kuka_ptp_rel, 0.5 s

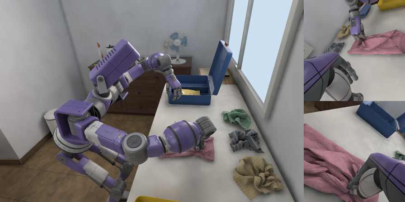R joints 120 24 -78 58 108 -81 -62, 620 -75 29, 1 -11 -99, -9 99 -11, 0, tips 12 42 124, 21 47 125, 3 52 127, -12 49 122. L joints 146 66 -85 118 101 -79 17, 461 199 173, -11 8 -99, -78 61 14, 30, tips 15 -24 124, 21 -70 125, 4 -69 125, -12 -70 122. Torso joints 283. Base. Camera 589 -750 690, -23 84 -49, 97 22 -7

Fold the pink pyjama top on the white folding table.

R: PTP_REL {A1 -0.14, A2 -0.61, A3 0.30, A4 -0.36, A5 0.12, A6 0.04, A7 0.25}
R: GRIP(24.4)
R: SET_thumb({thumb_x -2.3, thumb_y -32.1, thumb_z 7.6})
R: SET_index({index_x 0.8, index_y 24.8, index_z 3.6})
R: SET_middle({middle_x 0.6, middle_y 17.8, middle_z 2.0})
R: SET_ring({ring_x 1.2, ring_y 11.6, ring_z -0.8})
L: GRIP(30.3)
